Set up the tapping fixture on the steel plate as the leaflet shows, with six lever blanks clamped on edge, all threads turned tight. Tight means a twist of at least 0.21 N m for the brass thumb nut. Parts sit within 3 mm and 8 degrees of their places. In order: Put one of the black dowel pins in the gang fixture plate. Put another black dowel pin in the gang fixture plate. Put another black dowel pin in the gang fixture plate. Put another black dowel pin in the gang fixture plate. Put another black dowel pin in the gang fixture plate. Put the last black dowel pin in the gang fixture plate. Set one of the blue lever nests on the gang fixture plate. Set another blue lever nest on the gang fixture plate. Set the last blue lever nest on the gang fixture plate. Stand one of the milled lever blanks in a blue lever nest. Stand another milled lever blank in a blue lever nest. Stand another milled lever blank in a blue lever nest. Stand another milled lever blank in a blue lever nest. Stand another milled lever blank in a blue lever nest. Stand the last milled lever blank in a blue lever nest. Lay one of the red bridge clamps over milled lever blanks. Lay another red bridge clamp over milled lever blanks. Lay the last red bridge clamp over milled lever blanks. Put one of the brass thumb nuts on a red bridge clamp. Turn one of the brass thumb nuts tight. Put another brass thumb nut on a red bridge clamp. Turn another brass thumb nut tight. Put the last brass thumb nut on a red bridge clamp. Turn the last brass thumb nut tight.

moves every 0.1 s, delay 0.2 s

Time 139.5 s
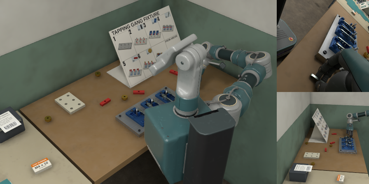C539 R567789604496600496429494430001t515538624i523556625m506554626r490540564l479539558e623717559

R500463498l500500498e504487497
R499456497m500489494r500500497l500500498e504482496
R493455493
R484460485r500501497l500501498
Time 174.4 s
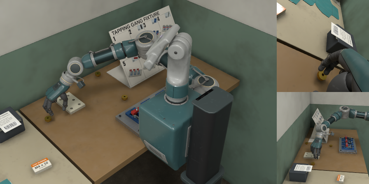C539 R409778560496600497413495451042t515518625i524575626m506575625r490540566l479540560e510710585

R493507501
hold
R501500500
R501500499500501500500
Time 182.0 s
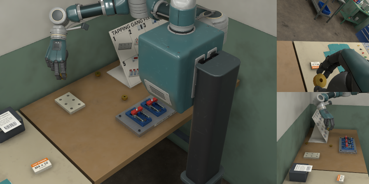C539 R427719548500600495495495400022t515528624i524565625m506565625r490543556l478542550e505658581

B501497496
B506489483
B512476465
B518463448
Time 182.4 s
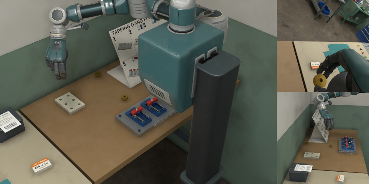C539 R428718548500600495495495400022t515528624i524565625m506565625r490543556l478542550e505658581

B522453436
B524449430
Rt503515496i498491498 B524449430
B522454436
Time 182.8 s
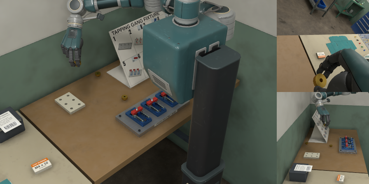C539 R442719576499600495482495402022t515528624i524565625m506565625r490543556l478542550e524658598

B518462447
B513474463
Rt501514496m501495499 B506487481
hold
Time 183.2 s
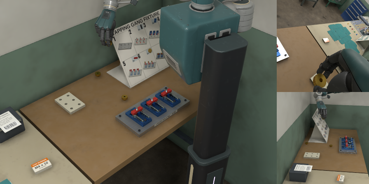C539 R472718612498600495465495407022t516528624i524565626m506565625r490543556l478542550e555658619

hold
Rt501513496i498492497m500496498
Rt501512497
hold
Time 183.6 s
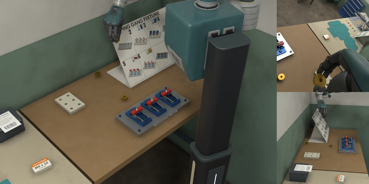C539 R476718617498600495462495408022t516528624i524565626m507565625r490543556l478542550e561658622

Rt501514496m499495498
R500499498t501517495i499490497m499494498
hold
hold
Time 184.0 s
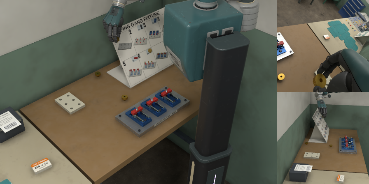C539 R477718617498600495461495408022t515527624i523565625m506565625r490543556l478542550e561658622

hold
R507506492500490500500
R515514484500479500500
R524524474500467500500
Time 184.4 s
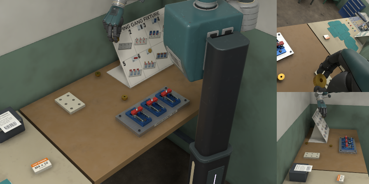C539 R477718617498600495462495408022t515528624i524565625m506565625r490543556l478542550e561658622

R530529468501458500500e491513494
R534533464501453499500e488511493
R535533464501452499500e488510493
R535534463500452499500e489510493
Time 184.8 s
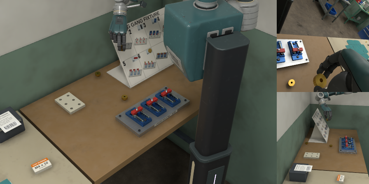C539 R486727609500600495502495400022t515528624i524565625m506565625r490543556l478542550e559663620

R535533464500451499500e489513492
R535534464500451499500e492523491
R534535465500453499500e499535490
R532536468500457499500e503543488
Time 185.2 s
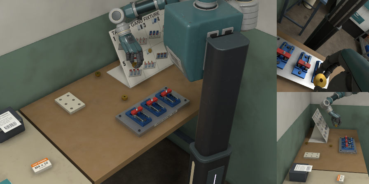C539 R500740595503600496565495424022t515528624i524565625m506565625r490543556l478542550e555667618

R528536472500462500500e505546485
R521536478501471500500e506543484
R515535484501480500500e505535484
R508529491501488500500e504527486
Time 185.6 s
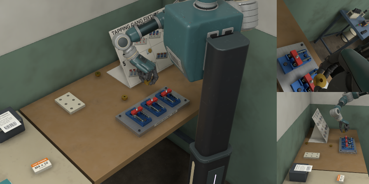C539 R513755582505600498597495476022t515528624i524565625m506565625r490543556l478542550e556682613

R503522495e504521489
R501512498500499500500e503514493
Re501505498
hold
